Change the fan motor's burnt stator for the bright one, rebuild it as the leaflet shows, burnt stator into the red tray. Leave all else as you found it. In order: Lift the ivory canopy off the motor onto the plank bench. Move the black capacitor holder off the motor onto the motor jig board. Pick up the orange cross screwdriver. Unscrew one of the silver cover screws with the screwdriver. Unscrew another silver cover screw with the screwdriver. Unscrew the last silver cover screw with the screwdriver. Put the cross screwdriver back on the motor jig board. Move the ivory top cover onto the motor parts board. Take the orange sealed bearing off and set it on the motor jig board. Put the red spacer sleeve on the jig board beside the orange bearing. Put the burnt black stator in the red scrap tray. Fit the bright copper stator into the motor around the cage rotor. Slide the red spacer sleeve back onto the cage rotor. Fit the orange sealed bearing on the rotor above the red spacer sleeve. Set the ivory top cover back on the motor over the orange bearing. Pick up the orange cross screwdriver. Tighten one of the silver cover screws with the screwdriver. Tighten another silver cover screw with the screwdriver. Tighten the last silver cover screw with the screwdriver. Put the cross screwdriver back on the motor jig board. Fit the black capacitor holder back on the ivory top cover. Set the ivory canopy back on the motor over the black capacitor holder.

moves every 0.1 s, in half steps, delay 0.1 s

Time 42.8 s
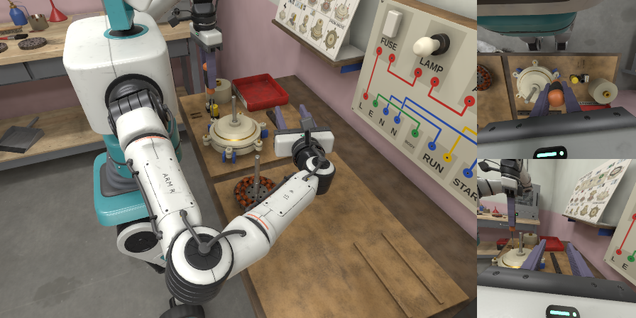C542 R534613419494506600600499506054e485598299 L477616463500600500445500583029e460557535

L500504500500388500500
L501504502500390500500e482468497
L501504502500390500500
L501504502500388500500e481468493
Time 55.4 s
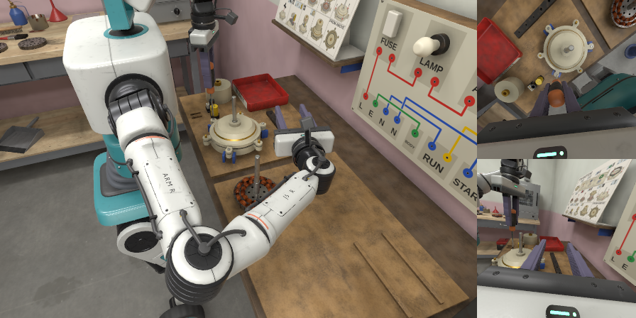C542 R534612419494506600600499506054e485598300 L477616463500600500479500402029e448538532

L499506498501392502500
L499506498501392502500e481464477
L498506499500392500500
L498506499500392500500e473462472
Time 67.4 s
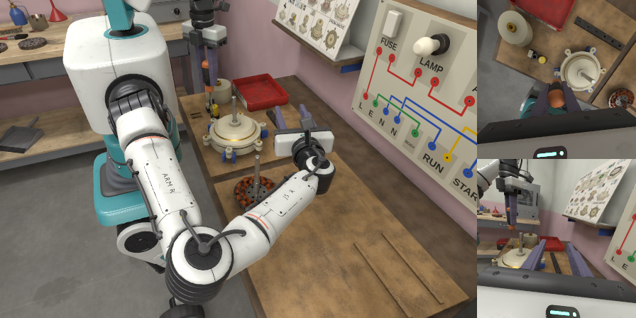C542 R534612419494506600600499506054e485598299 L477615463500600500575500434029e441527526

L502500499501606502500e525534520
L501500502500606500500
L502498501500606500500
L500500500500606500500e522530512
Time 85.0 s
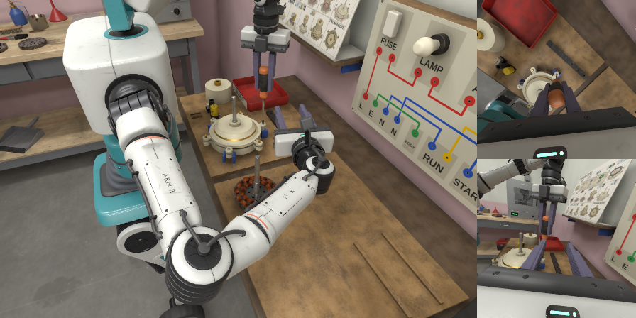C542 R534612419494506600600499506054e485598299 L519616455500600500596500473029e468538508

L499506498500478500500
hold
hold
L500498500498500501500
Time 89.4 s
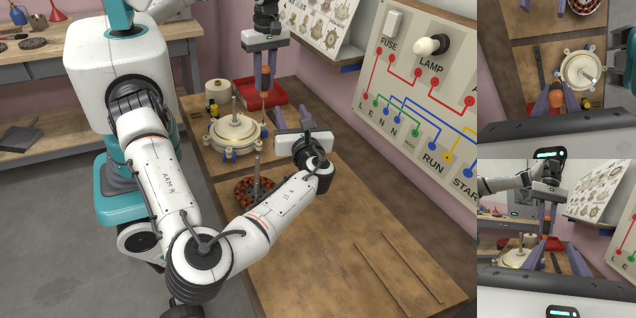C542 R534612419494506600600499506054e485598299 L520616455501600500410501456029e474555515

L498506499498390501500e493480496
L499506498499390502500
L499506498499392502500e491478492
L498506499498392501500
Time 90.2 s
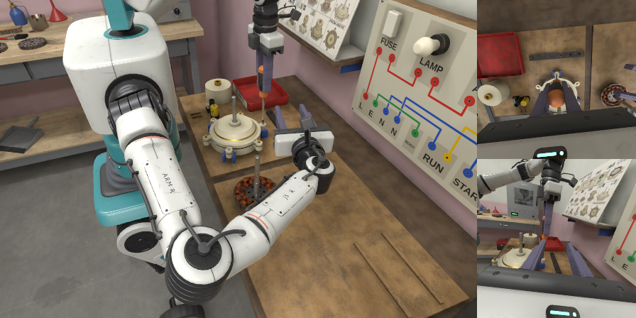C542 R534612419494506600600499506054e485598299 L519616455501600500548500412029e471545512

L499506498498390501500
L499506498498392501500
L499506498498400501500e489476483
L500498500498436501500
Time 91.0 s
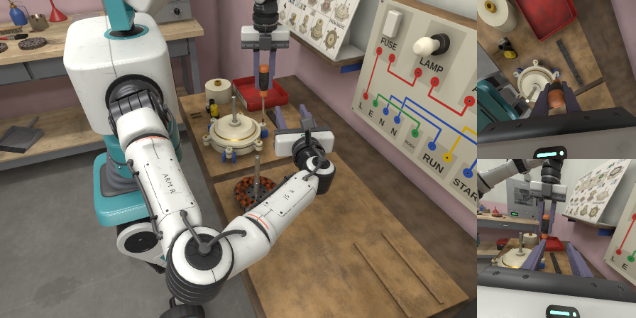C542 R534612419494506600600499506054e485598299 L519615455501600500599499487029e467538509

L501500502500604500500
L499500498502606499500
L500500500502606499500e510522507
L501500502500606500500
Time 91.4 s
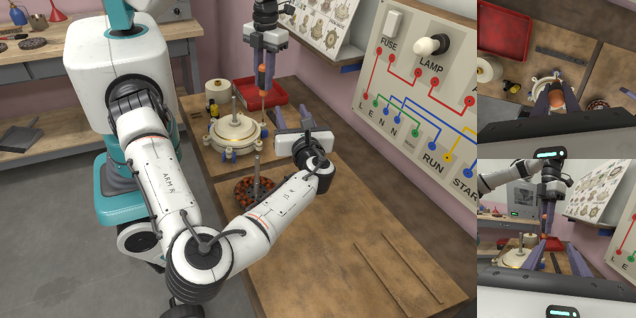C542 R534612419494506600600499506054e485598299 L519615455500600499569499428029e470544512

L501500502500606500500
L500500500502606499500e508520506
L500500500502606499500
L500500500502606499500
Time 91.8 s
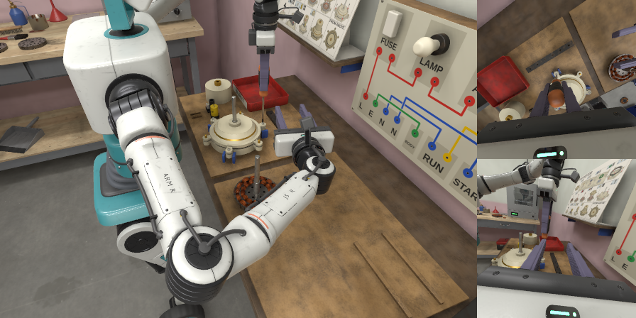C542 R534612419494506600600499506054e485598299 L519615455500600499495499400029e472549514

L502500501500606500500e507520504
L501500502500606500500
L499500498502606499500e507516502
L499500498502606499500
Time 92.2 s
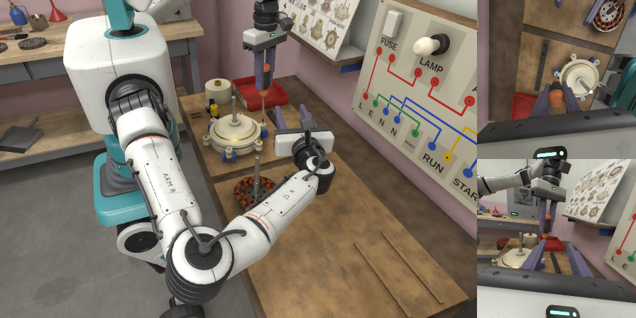C542 R534613419494506600600499506054e485598299 L520615455500600500425500434029e474554515

L502498499500608500500
L502500499500608500500e506516500
L501500498502606499500
L499500498502606499500
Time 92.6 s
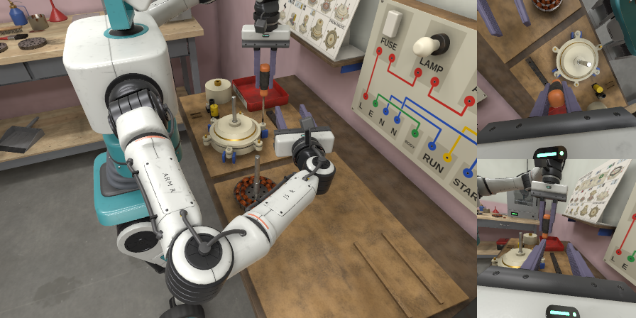C542 R534613419494506600600499506054e485597300 L520615455500600500402500519029e476558515

L500500500500606500500e504514501
L500500500500606500500
L502500499500606500500
L499500498500606500500e504512499
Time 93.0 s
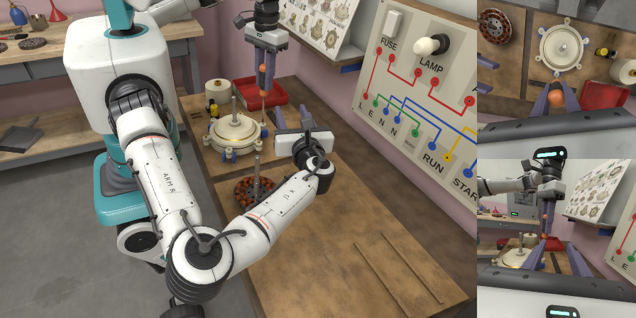C542 R534613419494506600600499506054e485598300 L520615455500600500446500584029e477561515

L500500500500598500500
L502498499500562500500
L500500500500522500500
hold
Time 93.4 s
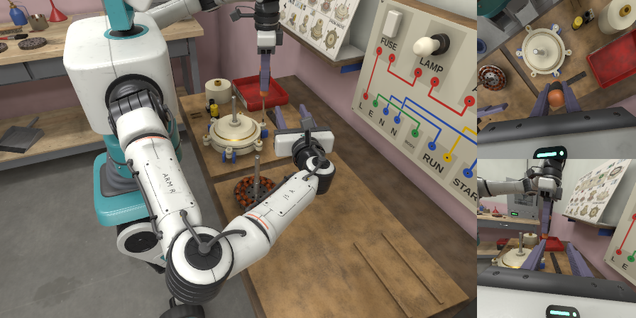C542 R534612419494506600600499506054e485598299 L520615455500600500509500600029e478564515

hold
L500506500500500500500
L500512500500494500500
L500508500500456500500
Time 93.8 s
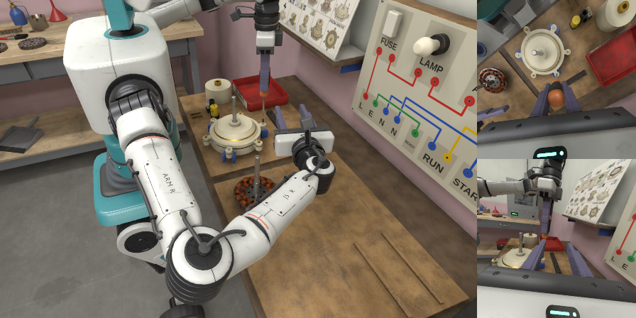C542 R534612419494506600600499506054e485598299 L520616455500600500511500599029e478564515

L500504500500416500500e496486501
L500504500500398500500
L500504500500392500500
L499504502498392501500e494486502
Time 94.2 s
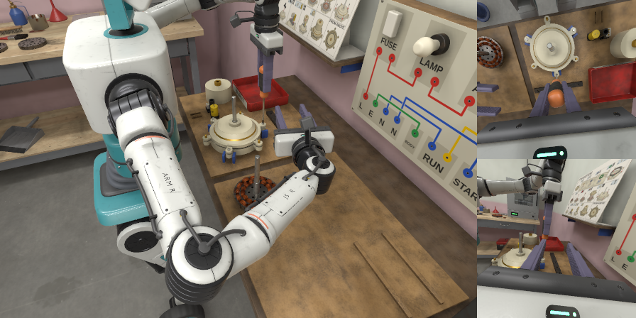C542 R534612419494506600600499506054e485597300 L520616455501600500460500592029e477562515

L499504502498392501500
L499504502498392501500
L499504498501394502500e495484497
L499504498501394502500
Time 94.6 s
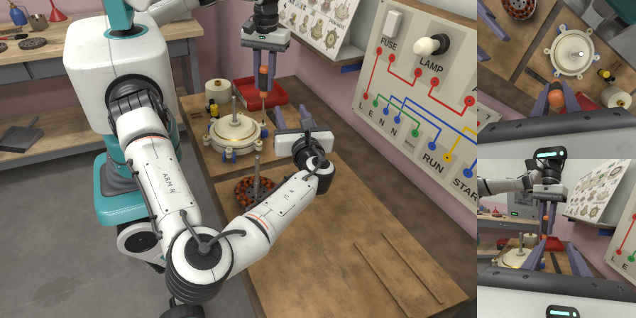C542 R534613419494506600600499506054e485598299 L520616455501600500410501543029e476560516

L499504498501392502500
L498504501498392501500e495482497
L498504501498392501500
L498504501498392501500e493480498
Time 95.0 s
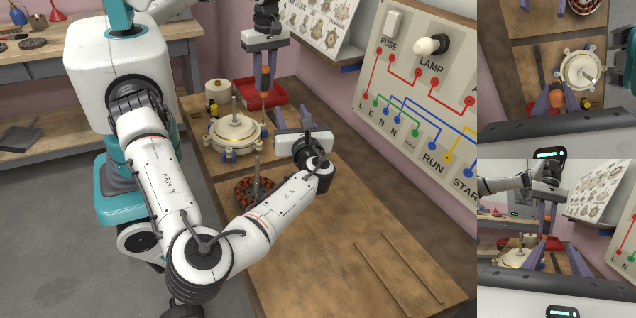C542 R534612419494506600600499506054e485598299 L520616455501600500406501465029e475556515

L500504500499394502500
L500504500499394502500e494480493
L497504497500392500500
L497504497500392500500
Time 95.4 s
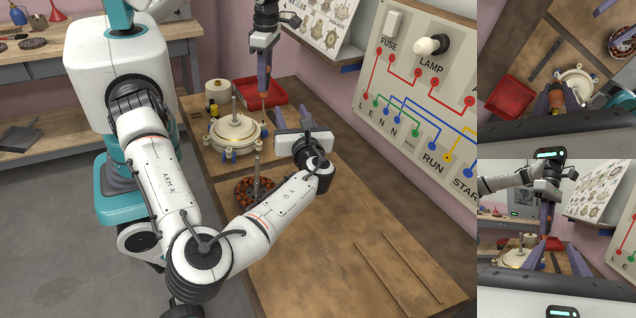C542 R534613419494506600600499506054e485598300 L520616455500600500470500405029e473551514

L499504496500394500500e493478490
L502504499499392502500
L499506498498392501500e491476490
L500506500498392501500
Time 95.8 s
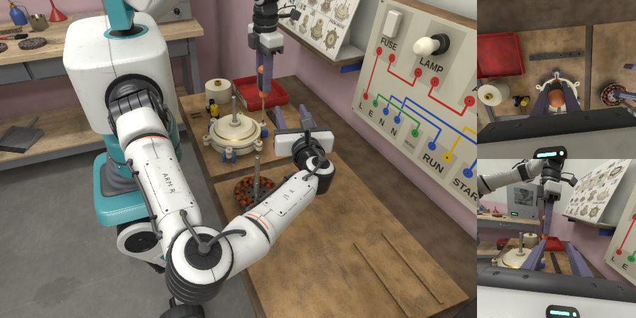C542 R534612419494506600600499506054e485598299 L519616455500600500548500412029e471547512

L499506498500394500500e490474486
L499506496500394500500
L499504498500400500500
L500498500498436501500
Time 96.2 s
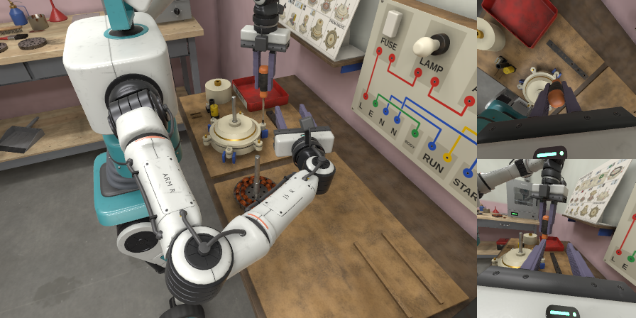C542 R534612419494506600600499506054e485598300 L519616455501600500596500474029e469541510

L501490502498484501500e494490495
L500490500500540500500e501502502
L500494500500584500500e509516510
L500500500500604500500
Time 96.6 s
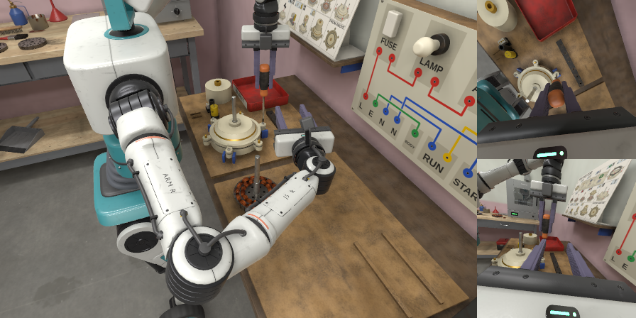C542 R534613419494506600600499506054e485598299 L520615455500600500600500495029e468539509

L501500502500606500500
L498500501502606499500e511524509
L499500498502606499500
L499500498502606499500e508522506
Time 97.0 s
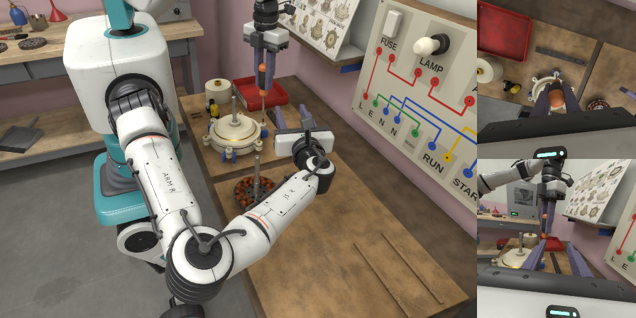C542 R534612419494506600600499506054e485597300 L519615455500600500561500421029e471545512

L501500504500606500500
L501498502500606500500e507520508
L501500502500606500500
L499500498502606499500
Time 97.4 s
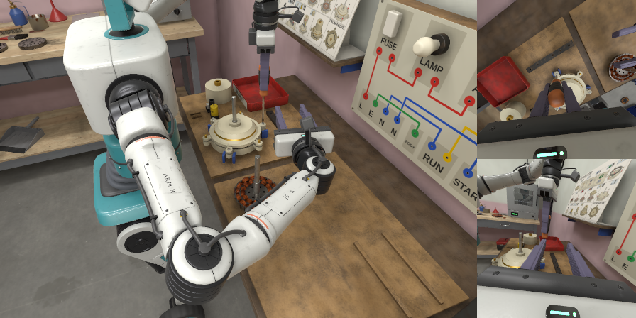C542 R534613419494506600600499506054e485598299 L519615455500600500495500400029e472550514

L500500500502606499500e508518500
L500500500502606499500
L502500501500606500500e507516502
L502500501500606500500
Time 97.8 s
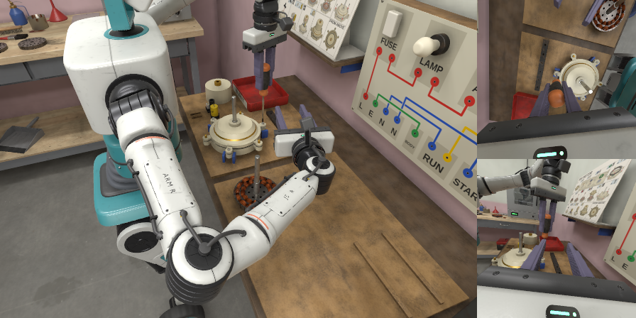C542 R534613419494506600600499506054e485598299 L519615455500600500418500442029e474555515

L502500499500606500500
L501500496502606499500e506516498
L499500496502608499500
L502500499500608500500e504514501
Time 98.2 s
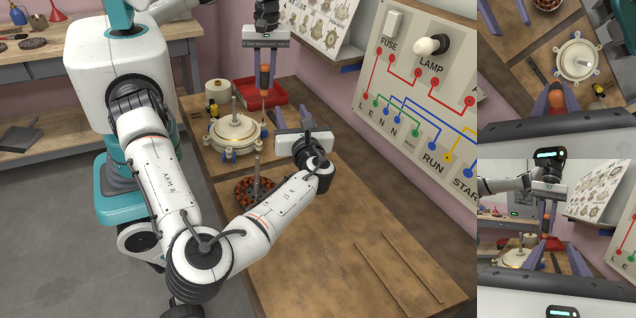C542 R534613419494506600600499506054e485598300 L520615455500600500400500509029e476559515

L500498500500606500500
L500500500500606500500
L500500500500606500500e504510499
L500500500500606500500
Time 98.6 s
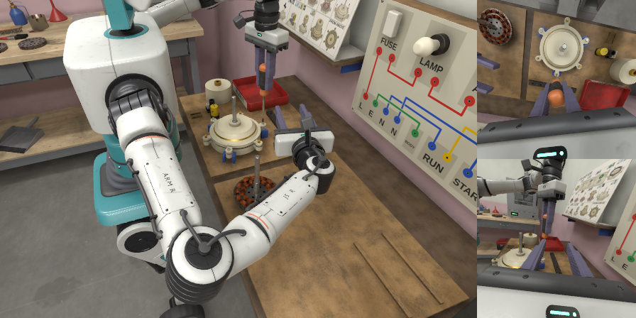C542 R534612419494506600600499506054e485598299 L520615455500600500438500578029e477562515

L500500500499598498500
L500508500500562500500
L498512501500514500500
L500508500500458500500e498494501
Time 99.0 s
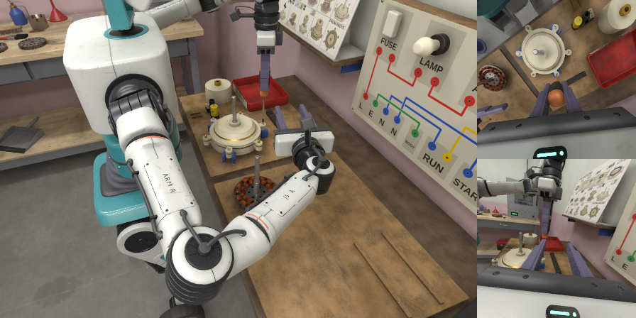C542 R534612419494506600600499506054e485598299 L520615455500600500510500600029e478565515

L500504500500416500500e496488501
L500504500500396500500
L500504500500392500500e496488501
L499504502498392501500
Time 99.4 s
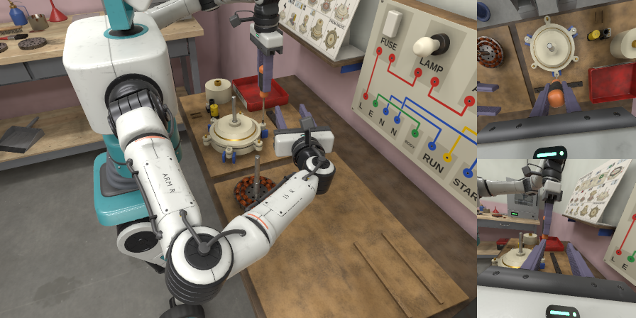C542 R534612419494506600600499506054e485598299 L520616455501600500469500595029e477563515

L499504502498394501500e494486502
L502504499501394502500
L500504500501392502500
L498504499500392500500e494482500
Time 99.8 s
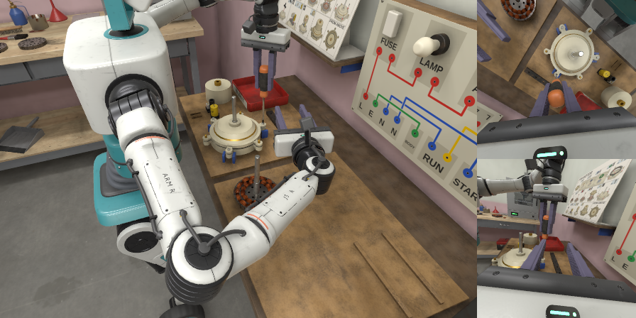C542 R534613419494506600600499506054e485598299 L520616455501600500406501534029e476560515

L499504502498392501500
L498504501498392501500
L500504500499392502500e494480495
L499504498501394502500
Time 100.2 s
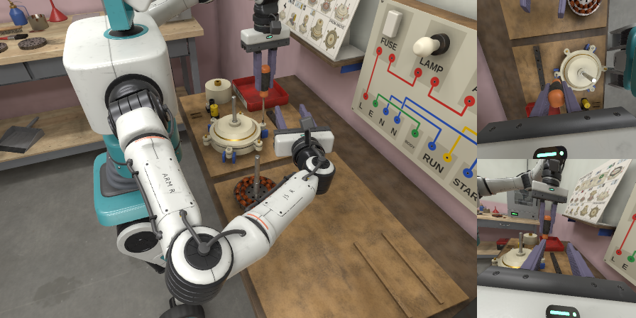C542 R534612419494506600600499506054e485598299 L520616455501600500410501455029e475557516

L499504498501394502500
L498504499500392500500e493480496
L498504501498392501500
L498504501498392501500e493478496
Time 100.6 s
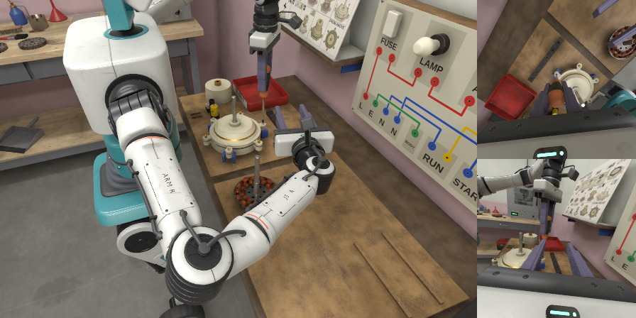C542 R534612419494506600600499506054e485598299 L520616455500600500470500405029e473552514

L498504499498392501500
L497504497500394500500
L501504496501394502500e492476488
L501506498499392502500
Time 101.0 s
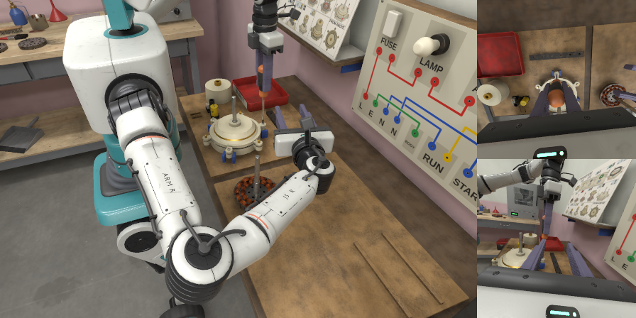C542 R534612419494506600600499506054e485598300 L519616455501600500548500412029e472548513

L500506500498392501500e488474489
L500506500498394501500
L499504498500400500500
L499498498500438500500
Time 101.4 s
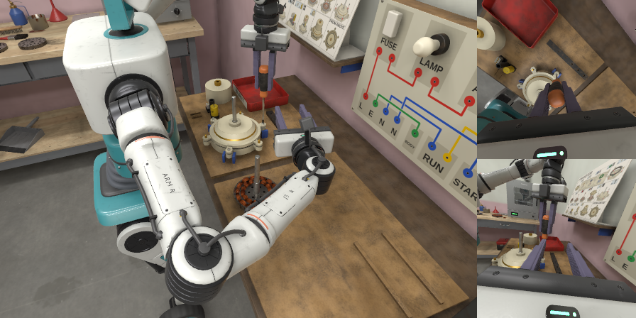C542 R534613419494506600600499506054e485598300 L520616455500600500597500474029e469542511

L499490498500478500500
hold
hold
hold
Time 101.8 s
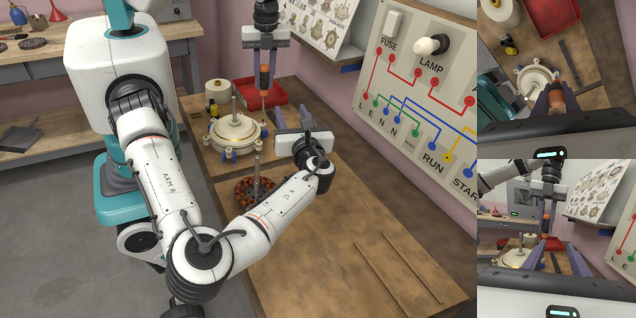C542 R534612419494506600600499506054e485598299 L519615455500600500600500502029e469540510

L501498502500546500500e504508505
L501498502500590500500
L501500502500604500500
L501500502500606500500e511522509
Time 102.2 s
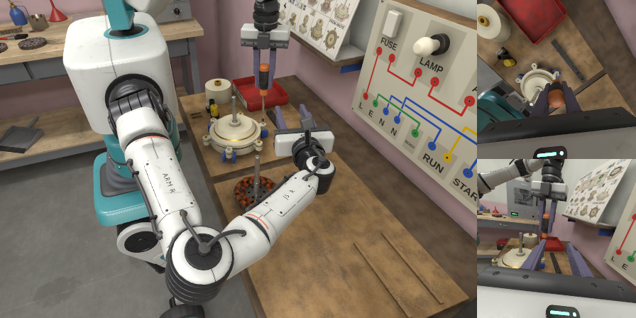C542 R534612419494506600600499506054e485598299 L520614455500600500595500469029e469542511

L498500499502606499500
L499500498502606499500
L502500501501606502500e508524506
L501500502500606500500
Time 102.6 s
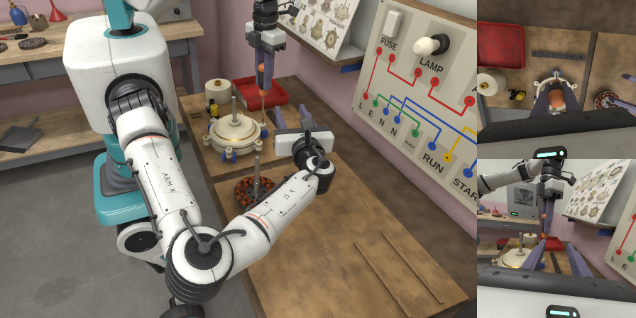C542 R534612419494506600600499506054e485597300 L519615455500600500553500415029e472548513

L501500502500606500500
L501498502500606500500e507518504
L502500501500606500500
L499500498502606499500
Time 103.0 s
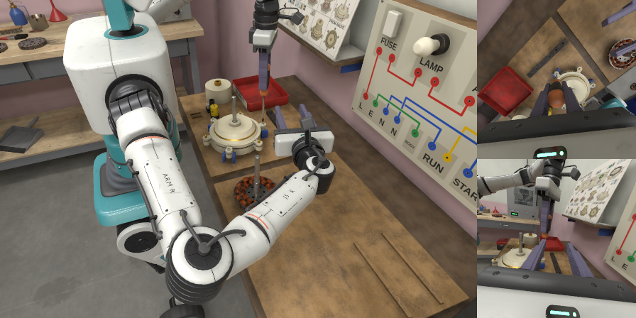C542 R534612419494506600600499506054e485598299 L520615455500600500475500403029e474552514

L499500498502606499500e507516502
L502500499500608500500
L502500499500608500500
L502500501500606500500e504514501
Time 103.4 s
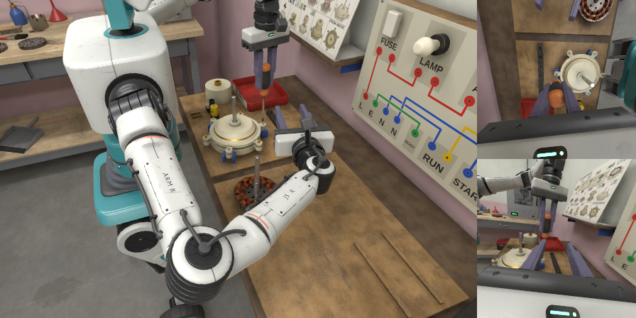C542 R534612419494506600600499506054e485597300 L520615455500600500408500460029e475557515

L500500500500606500500
L500500500500606500500
L502500499500606500500e502512501
L500500500499606498500
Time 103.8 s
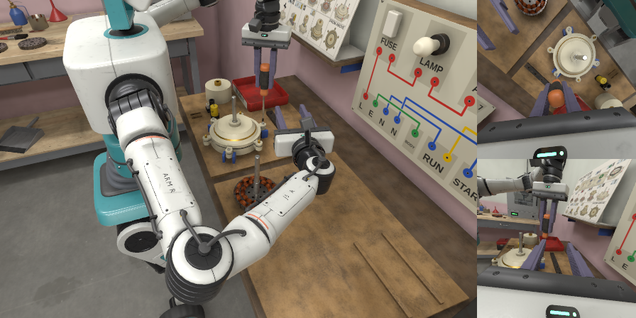C542 R534613419494506600600499506054e485598300 L520615455500600500408500539029e477561515

L498498501499606498500
L497498497502606499500
L499500496502606499500e505506494
L500502500500600500500
